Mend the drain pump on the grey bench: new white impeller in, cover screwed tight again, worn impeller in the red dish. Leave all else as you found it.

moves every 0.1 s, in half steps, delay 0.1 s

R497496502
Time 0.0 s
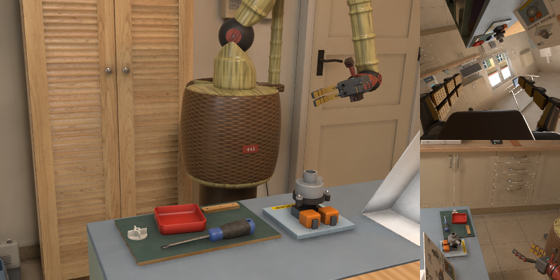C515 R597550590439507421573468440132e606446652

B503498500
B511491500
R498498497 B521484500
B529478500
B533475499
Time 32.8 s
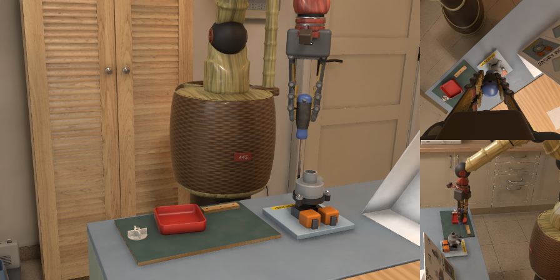C515 R555546500499600499590500456031e532422587

R502496499500616500500
R499496498500616500500
R499496498500618500500
R498496497500618500500
R496498498500616500500
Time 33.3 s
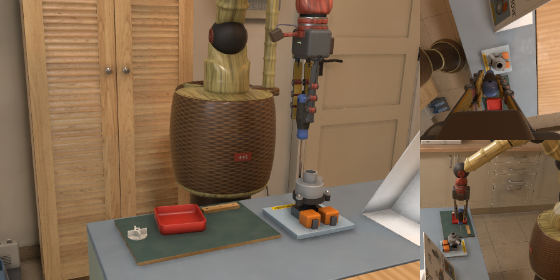C515 R555546499499600500501500400031e532423586

R494498499500616500500
R496496501501618502500
R496496501501618502500
R497496500500616500500
R494496499500616500500
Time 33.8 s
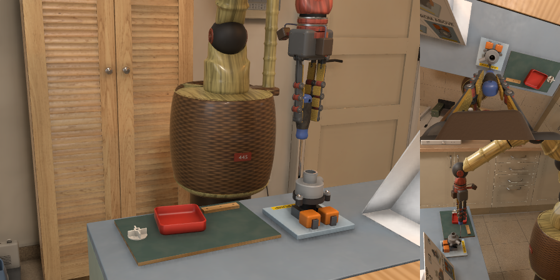C515 R554546498499600501411500454031e532423585

R494496502500618500500
R494496502500618500500
R495496504500618500500
R494496505500616500500
R494498505500616500500
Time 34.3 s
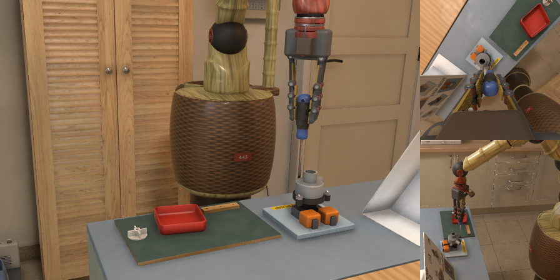C515 R554546498501600501419500559031e531423586

R497498505500618500500
R499498506501614502500
R499500506501592502500
R498502504500568500500
R497504502499538498500
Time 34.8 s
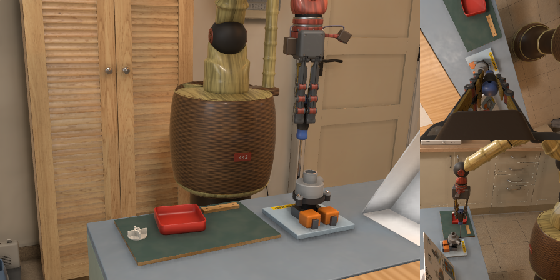C515 R553546499501600501498499600031e531423586

R497504502500510500500
R498504501500488500500
R498506501498472501500
R498506501498456501500
R498502501500442500500
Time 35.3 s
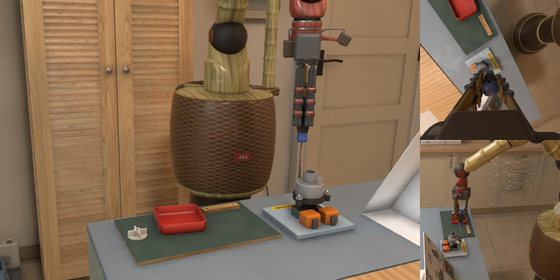C515 R553548499502600500505500600031e531423586

R497502500500418500500
R497502500500394500500
R499502498498384501500
R500502500498382501500
R500502500498382501500
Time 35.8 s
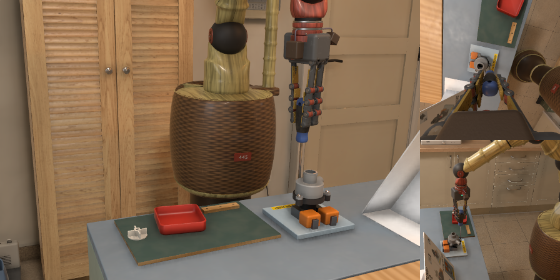C515 R554548498501600501423500564031e531424585

R500502500500382500500
R500502500500382500500
R501502502498384501500
R501502504497384500500
R501502504497382500500
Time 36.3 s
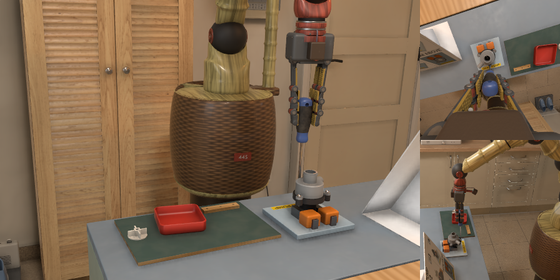C515 R555548498500600501408500461031e532424585

R500502503498382501500
R500502503500382500500
R498502504500382500500
R499502506497382500500
R498502507497382500500
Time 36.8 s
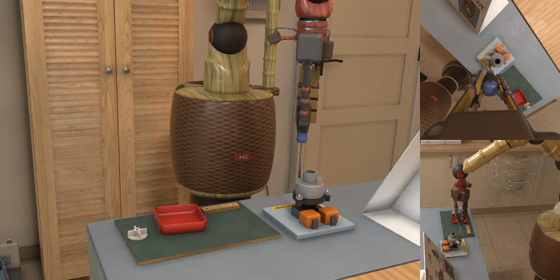C515 R555548499499600501493501400031e532424585

R498502507497382500500
R497502505498382501500
R498502504498382501500
R495502504500382500500
R495502504499388498500
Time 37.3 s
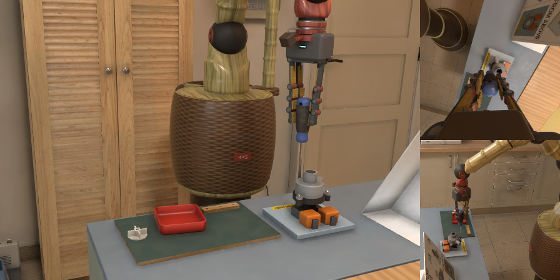C515 R555548500499600499586500448031e532423586

R495502504499416498500
R498502504498448501500
R498502504500476500500
R498502504500492500500
hold
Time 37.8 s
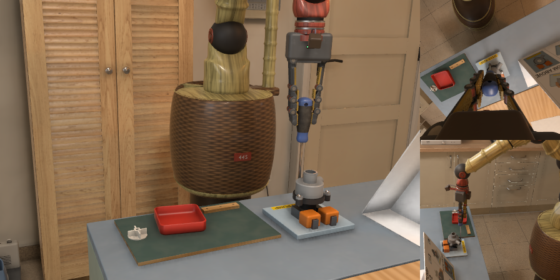C515 R554547500500600499600500500031e532423587

hold
R497496502
R497488502500502500500
R500484503500522500500
R500486503500548500500
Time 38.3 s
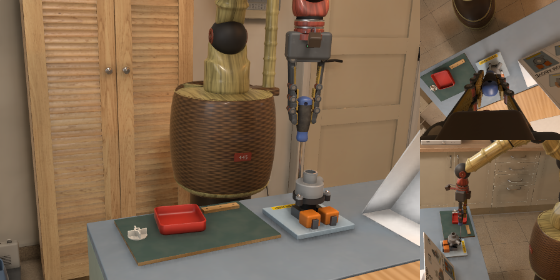C515 R554546500500600499600500494031e531422588

R501492502500580500500
R502494499500604500500
R502496499501614502500
R502496499501618502500
R499496498500618500500
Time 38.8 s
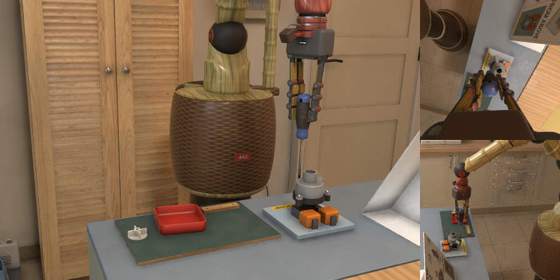C515 R555546499499600500554500416031e532423587

R499496498500616500500
R496496498500616500500
R496496498500618500500
R496496498500618500500
R497496500501616502500
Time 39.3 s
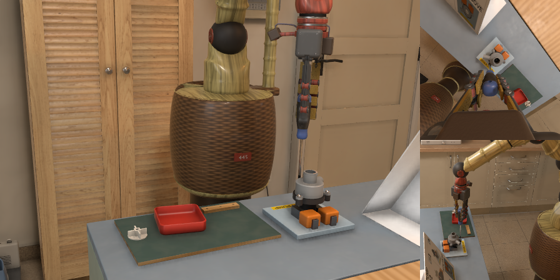C515 R555545498499600500448500414031e532423586

R496496501501616502500
R494496499500618500500
R494496499500618500500
R494496502500618500500
R495498504500616500500
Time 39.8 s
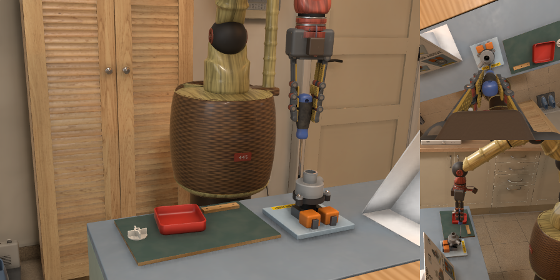C515 R554545498500600501400500508031e531424586

R495496504500616500500
R495496504500618500500
R494496505501618502500
R495498507501616502500
R497498505500612500500
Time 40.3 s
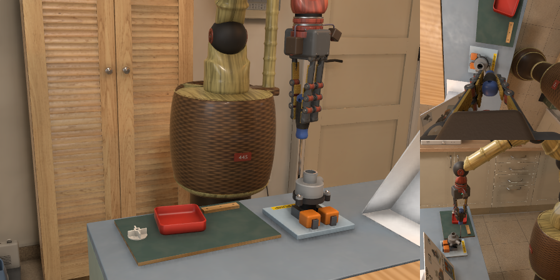C515 R553545499501600501452499588031e531423586

R499500506500594500500
R499502506500568500500
R500506503500536500500
R498506501
R497504500500488500500
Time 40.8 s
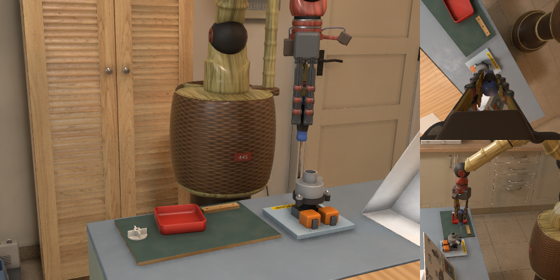C515 R553547499501600500514500599031e531423586

R497504502500472500500
R497504502498458501500
R498502501498442501500
R499502498501416502500
R498502497500394500500
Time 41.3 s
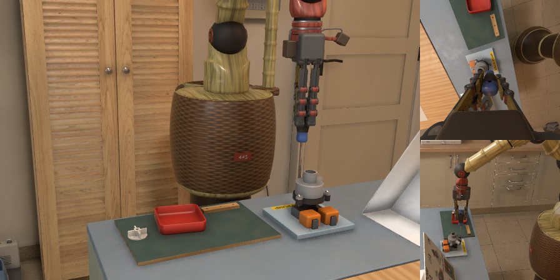C515 R553547499501600500467500594031e531424586

R497502500500384500500
R498502501497382500500
R501502502498382501500
R501502502498382501500
R500502500500382500500
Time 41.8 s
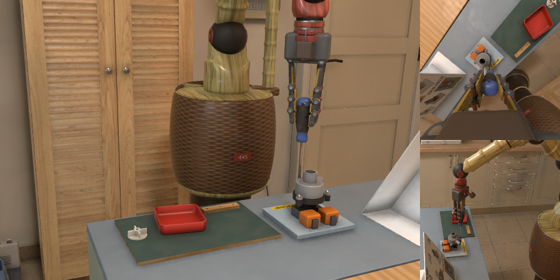C515 R554547498500600501401500514031e532424585

R498502501500382500500
R500502503500382500500
R501502504497382500500
R501502504498382501500
R501504504498382501500
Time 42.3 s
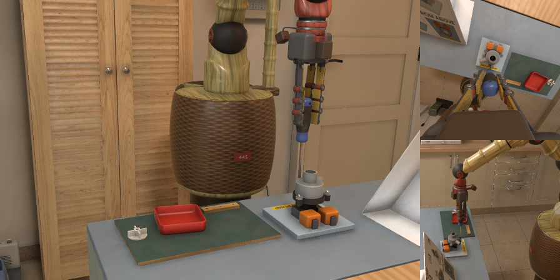C515 R555547498499600501442500419031e532424585

R499504506500382500500
R498502507499382498500
R498502507497382500500
R497502505498382501500
R498502504498382501500
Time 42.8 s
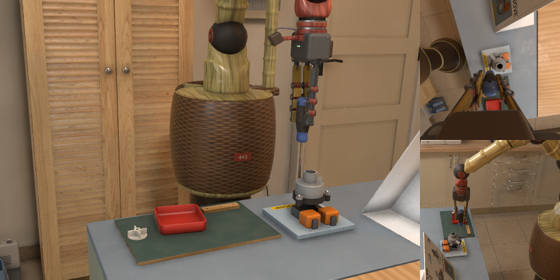C515 R555547499499600500546500411031e532424586

R497502505500382500500
R497502505499382498500
R494502505499388498500
R495502504500416500500
R498502504500448500500
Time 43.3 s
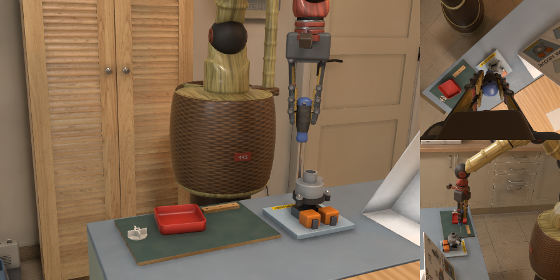C515 R554547500500600499599500490031e532423587

R498502504500474500500
hold
hold
R498496504
R498488504500504500500
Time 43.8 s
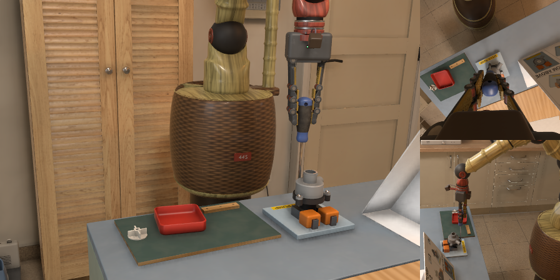C515 R554547500500600499600500501031e531423587

R500484503500522500500
R500484503500548500500
R500490500500580500500
R502494499500604500500
R502496499501614502500
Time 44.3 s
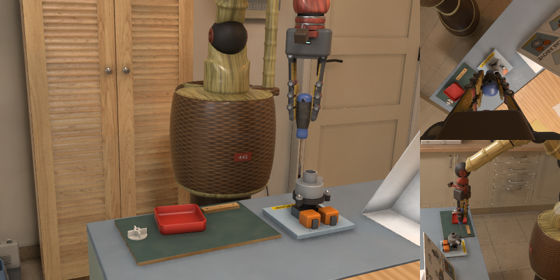C515 R555545500500600499585500447031e532423588

R502498499501616502500
R499498498500616500500
R497496500500618500500
R497496500500618500500
R498496497500616500500
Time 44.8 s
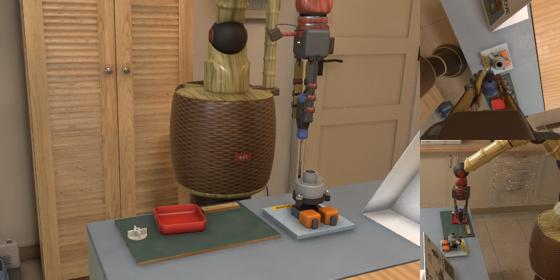C515 R555545499499600500490500400031e532423587

R496496498500616500500
R496496498501618502500
R494496499501618502500
R494496499500616500500
R494496502500616500500
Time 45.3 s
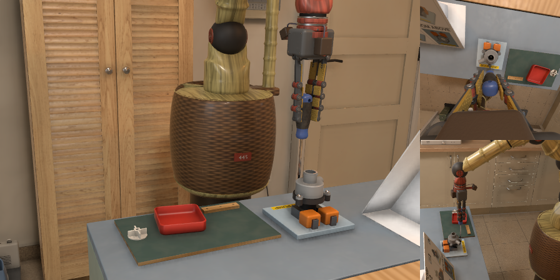C515 R554545498499600501407500464031e532424586

R495496504500618500500
R495496504500618500500
R495496504500618500500
R495496504500618500500
R495498504501616502500
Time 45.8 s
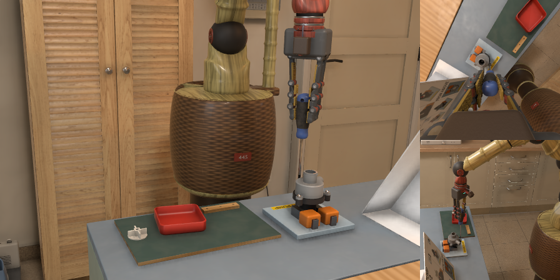C515 R554545498501600501419500559031e531424586

R495498504501616502500
R497498505500614500500
R497500505500594500500
R499502506500568500500
R500504503500536500500
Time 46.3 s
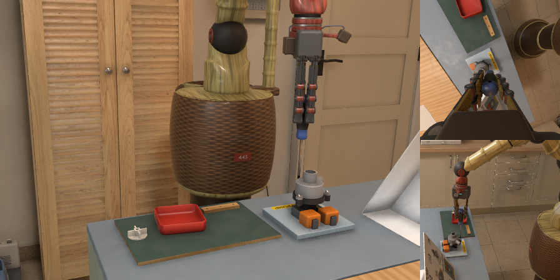C515 R553546499501600501504499600031e531423587

R498506501
R498506501500488500500
R497504502500472500500
R497504502498456501500
R497504502498442501500
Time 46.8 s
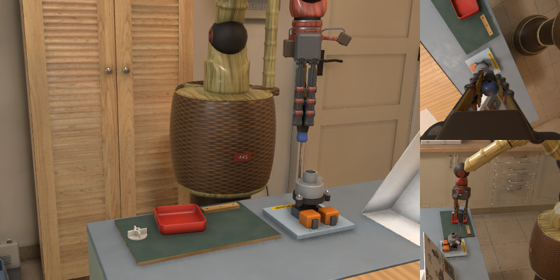C515 R553547499502600500495500600031e531424586

R497502500500418500500
R499502498500396500500
R499502498500386500500
R500502500498382501500
R501502502498382501500
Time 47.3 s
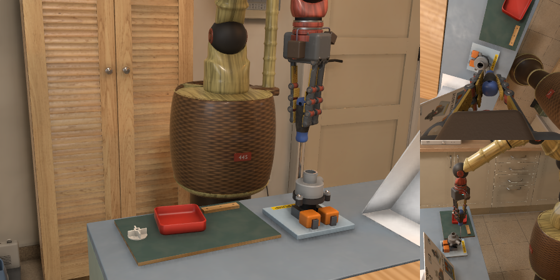C515 R553547498501600501424500565031e531424585

R501502502498384501500
R501502502500384500500
R500502503500382500500
R500502503500382500500
R500502503500384500500
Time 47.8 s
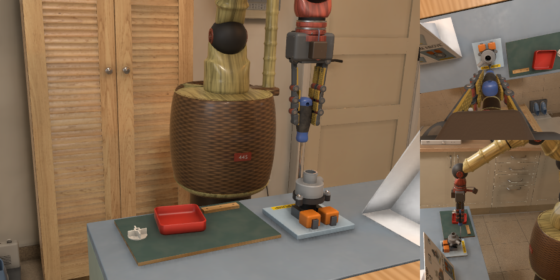C515 R555547498500600501412500452031e532425585

R501502504500384500500
R499502506497382500500
R499502506497382500500
R499502506498388501500
R498502504498416501500
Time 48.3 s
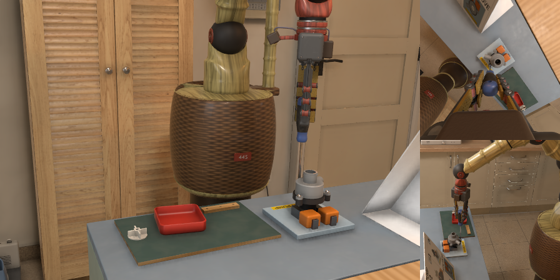C515 R555547499499600500500500400031e532424586

R498502504500448500500
R497502502500476500500
hold
hold
R498488504498506501500
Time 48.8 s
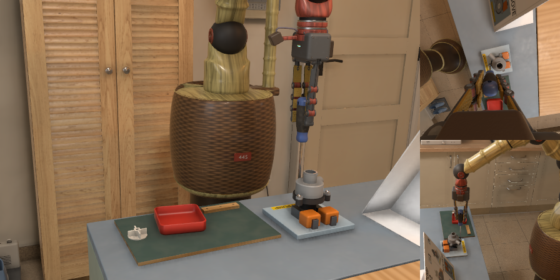C515 R555547499499600500523500403031e532424586

R500476503498518501500
R500470500500540500500
R500476500500562500500
R503478498500584500500
R506478498500598500500
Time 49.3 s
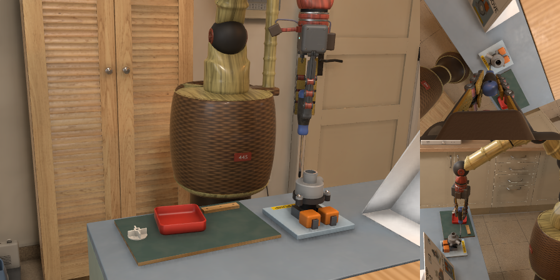C515 R556542499499600500476500403031e532423588

R506478498500606500500
R507482499500610500500
R512486499500612500500
R516490500500612500500
R517492499502612499500
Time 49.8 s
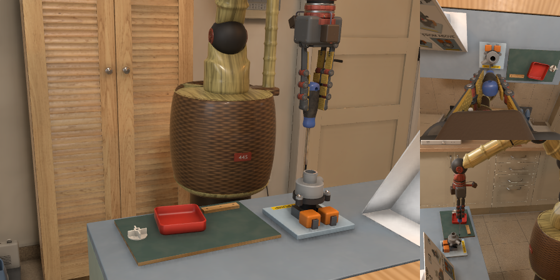C515 R559539498499600501404499470031e533422588

R517492499502610499500
R517494499500610500500
R516494498500612500500
R511496494500612500500
R506498488500612500500
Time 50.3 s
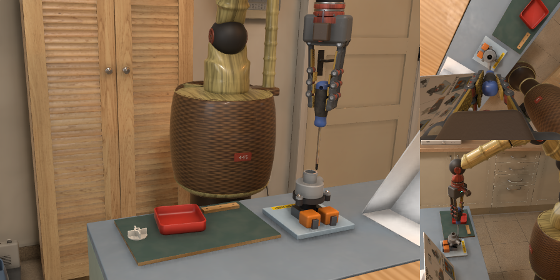C515 R564538497501600501427500568031e535423587

R506500485500612500500
R506500485500612500500
R506500485498610501500
R507502487498610501500
R507506489500606500500
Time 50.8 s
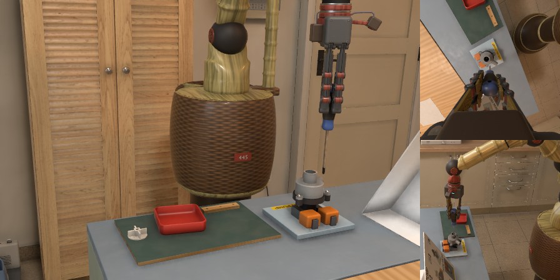C515 R566539492501600500523500597031e536426583

R505508491499598498500
R503506495499582498500
R503506498500566500500
R502504499500546500500
R499502498500528500500
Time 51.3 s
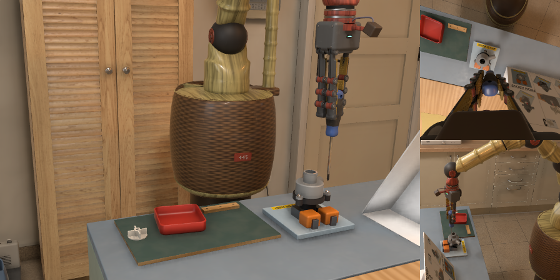C515 R568542490501600499581500559031e537428581

R498500501500514500500
hold
hold
R497496502500500500500
hold
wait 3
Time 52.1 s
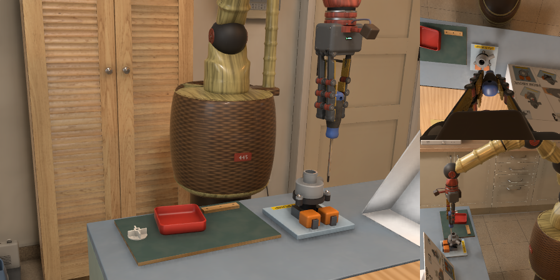C515 R568542490501600499584500554031e538428581

R497510500
R497522500497500500500
R498522501
R498508501
R497504502
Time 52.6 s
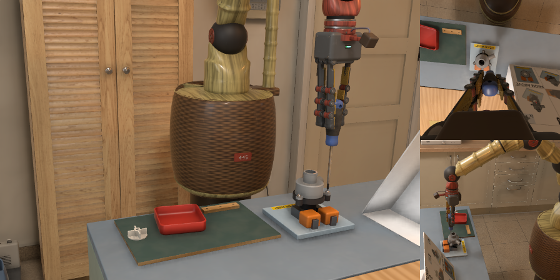C515 R568547490501600498584500554031e538429580

R497504502
R497506502500496500500
R497504500500484500500
R496504501500458500500
R496504501500432500500
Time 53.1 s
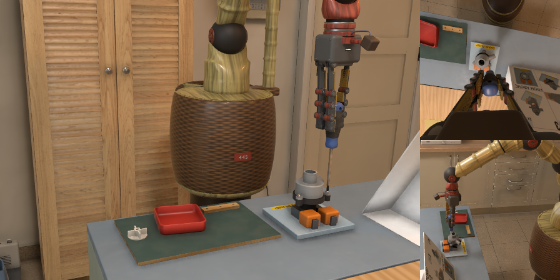C515 R568548490501600499575500566031e538430579

R496504501499418498500
R494504499499416498500
R494504499499416498500
R496504501498416501500
R497504500498416501500
